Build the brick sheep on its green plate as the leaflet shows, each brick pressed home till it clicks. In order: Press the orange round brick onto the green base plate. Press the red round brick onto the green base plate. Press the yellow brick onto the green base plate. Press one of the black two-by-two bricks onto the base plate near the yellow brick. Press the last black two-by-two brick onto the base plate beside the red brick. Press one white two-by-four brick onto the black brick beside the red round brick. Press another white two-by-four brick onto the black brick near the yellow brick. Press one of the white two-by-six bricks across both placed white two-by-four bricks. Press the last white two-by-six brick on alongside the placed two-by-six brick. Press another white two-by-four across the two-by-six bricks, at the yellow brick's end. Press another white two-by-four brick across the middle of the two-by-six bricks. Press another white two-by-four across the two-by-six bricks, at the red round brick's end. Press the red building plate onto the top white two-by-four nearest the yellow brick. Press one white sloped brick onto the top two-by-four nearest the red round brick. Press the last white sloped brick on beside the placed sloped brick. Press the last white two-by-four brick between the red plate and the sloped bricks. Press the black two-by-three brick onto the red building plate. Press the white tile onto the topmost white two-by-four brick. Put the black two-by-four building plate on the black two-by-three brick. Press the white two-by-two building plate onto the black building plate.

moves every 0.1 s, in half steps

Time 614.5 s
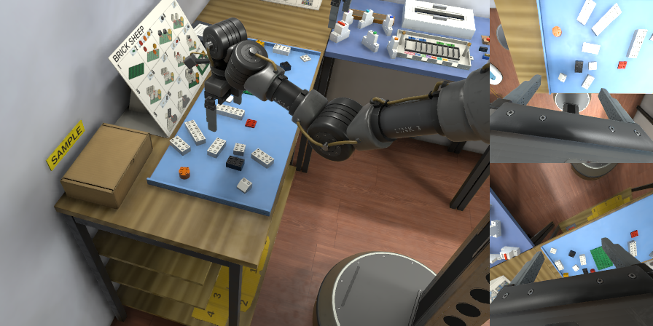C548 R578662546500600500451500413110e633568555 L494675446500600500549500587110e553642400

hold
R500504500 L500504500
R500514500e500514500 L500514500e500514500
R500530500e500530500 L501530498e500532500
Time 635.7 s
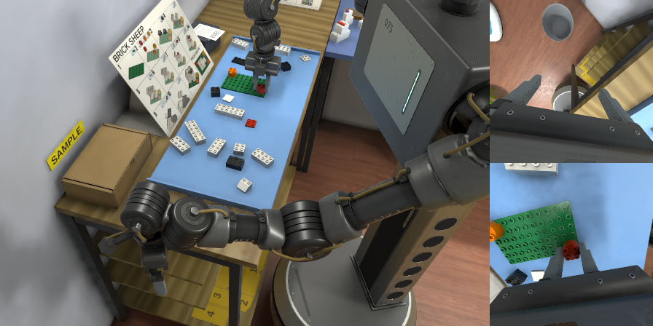C548 R522724536500600500595500470030e549616576 L462706357500600500481500598110e536673360

R500508500
R500504500
hold
hold
R500508500
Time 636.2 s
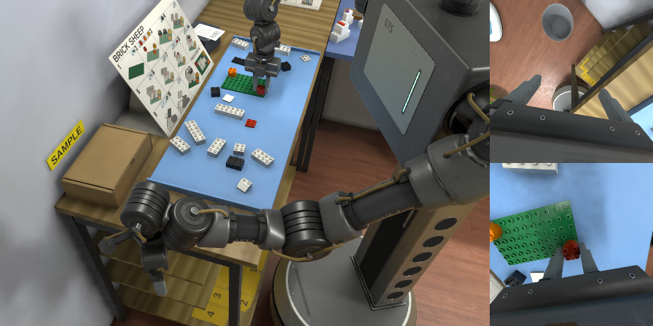C548 R522725536500600500595500470030e549616575 L462706356500600500481500598110e536673360

R500514500
R500522500
R500528500
hold
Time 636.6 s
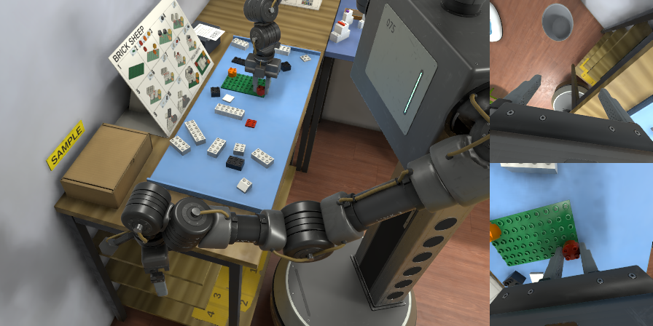C548 R522726536500600500595500470030e548617575 L463706356500600500481500598110e536673360

R500530500500500500500
hold
hold
hold
R500518500
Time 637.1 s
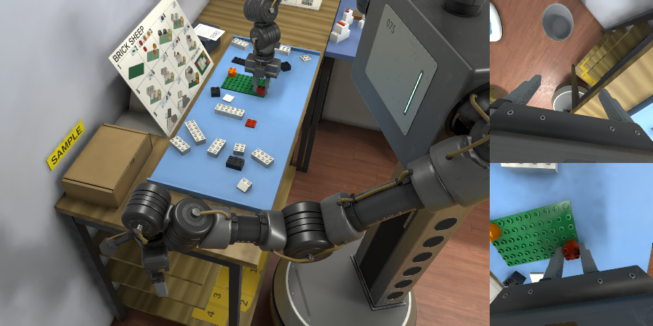C548 R522726536500600500595500470029e548617575 L463706356500600500481500598110e536673360

R500508500
R500502500
R500500500500500500512
R500498500
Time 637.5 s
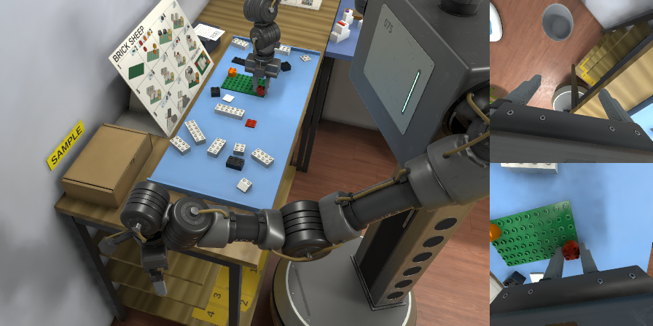C548 R522726536500600500595500470029e548617575 L462706357500600500481500598110e536673360

hold
hold
R500498500
R500486500
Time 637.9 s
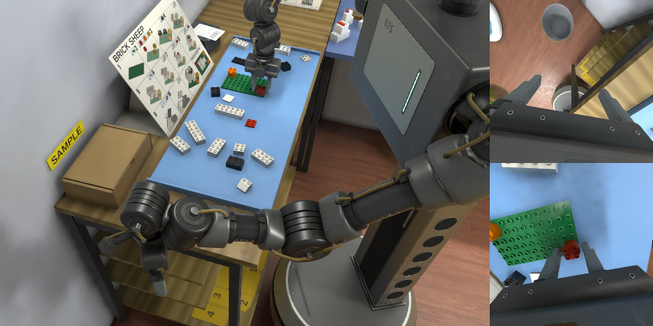C548 R522726536500600500595500470041e548617575 L462706356500600500481500598110e536673360

R499472502
R501452512
R501440527500504500500
R500452557500508500500
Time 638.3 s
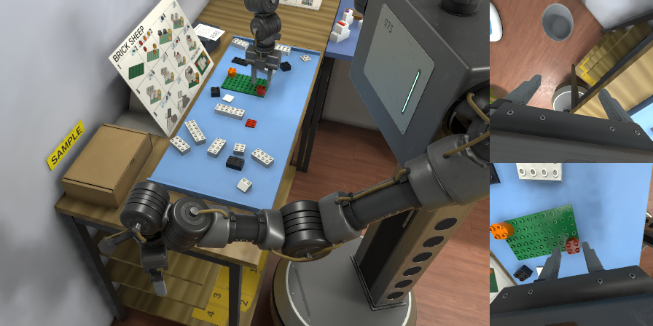C548 R522717538500600500595500469041e554614577 L462706356500600500481500598110e536673360

R499472588500512500500
R498492607500514500500e571492513
R497498616500514500504e561498511
R499500616500516500500e549500508
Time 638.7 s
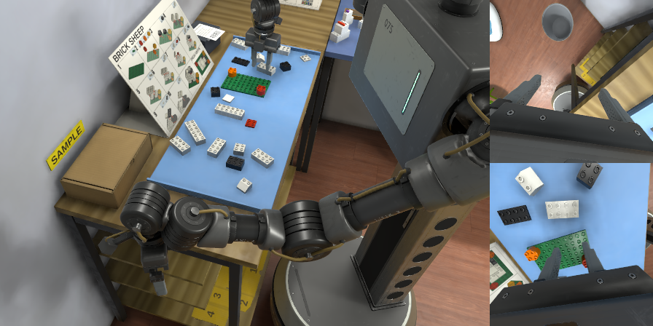C548 R521714557500600500592500461041e567612580 L462706357500600500481500598110e536673360

R499498616500516500500e533498505
R499498615500516500500e521498503
R498500614502516501500e511500501
R498500614502516501500
